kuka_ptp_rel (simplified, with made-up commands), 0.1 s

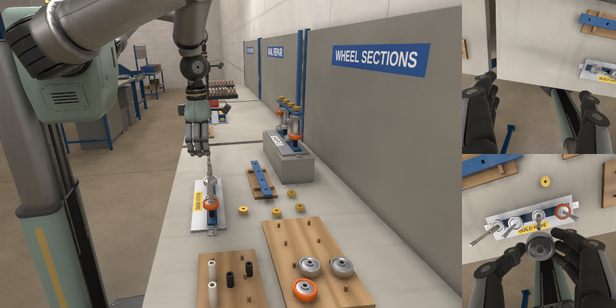R joints 112 25 -111 131 -69 7 -61, 376 -90 209, 1 0 -100, -27 -96 0, 44, tips 0 -30 145, 23 27 146, 0 32 147, -23 27 146. L joints 147 57 -140 126 -74 22 -121, 425 331 301, 1 0 -100, 0 -100 0, 126, tips 0 76 145, 23 -74 147, 0 -74 147, -23 -74 147. Torso joints 849. Base. Camera 333 -915 488, 15 93 -35, 98 -17 -5

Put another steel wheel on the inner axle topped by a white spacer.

R: PTP_REL {A1 -0.78, A2 -0.03, A3 -0.70, A4 -1.13, A5 0.24, A6 -0.59, A7 -1.23}
R: GRIP(28.8)
R: SET_middle({middle_x 0.0, middle_y 1.0, middle_z -0.1})
L: PTP_REL {A1 0.04, A2 0.05, A3 -0.01, A4 0.05, A5 -0.02, A6 -0.02, A7 0.01}
